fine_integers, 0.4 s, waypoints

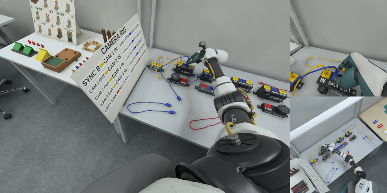R 560 -646 868, 48 37 -80, 64 -77 2, 3, tips 16 34 124, 16 59 125, 7 45 62, -10 43 55, -22 42 50. Base. Head -29 50. Camera 88 -42 1403, 52 -31 -80, -48 -88 3
55995,-64589,86846,-26368,-9583,-8953,329,1581,3402,12351,1560,5935,12550,685,4527,6224,-992,4312,5535,-2215,4215,5043,0,0,0,-4993,8669

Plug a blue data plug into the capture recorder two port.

55846,-64266,86773,-26357,-9562,-8881,0,1573,4882,11857,1862,4219,11847,682,4533,6223,-1017,4298,5585,-2185,4217,5048,3,0,-2,-4995,8668
